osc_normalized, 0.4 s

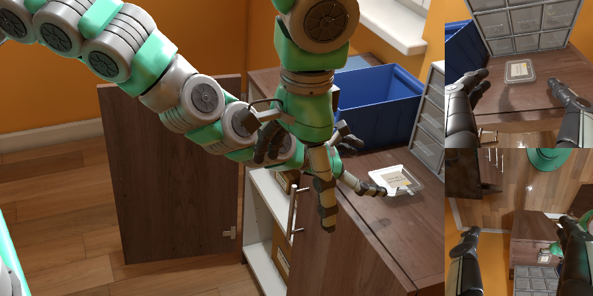R 488 -419 617, 0 0 -100, 8 100 0, 126, tips 0 -75 146, 12 74 147, -12 74 147. L 778 -284 431, 88 -18 -44, -27 -95 -16, 97, tips 0 58 145, 12 -57 146, -12 -57 147. Camera 145 -816 1056, 41 69 -60, 86 -51 0

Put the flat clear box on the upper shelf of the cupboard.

[0.000, 0.000, 0.000, 0.000, 0.000, 0.000, -1.00, 0.000, 0.000, 0.000, 0.000, 0.000, 0.000, 0.000, 0.000, 0.000, 0.139, -0.022, -0.132, 0.000, 0.000, 0.000, -0.55, 0.000, 0.000, 0.000, 0.000, 0.000, 0.000, 0.000, 0.000, 0.000]
